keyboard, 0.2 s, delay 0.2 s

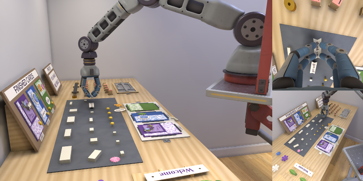R -231 310 1163, 0 100 -1, 92 0 39, 6, tips 18 -10 147, 18 13 146, -18 12 147, -18 -12 147. Base. Camera 351, 0 24 97, 100 0 0

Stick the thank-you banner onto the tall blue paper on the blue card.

> d38 r1 s26 q18 x6
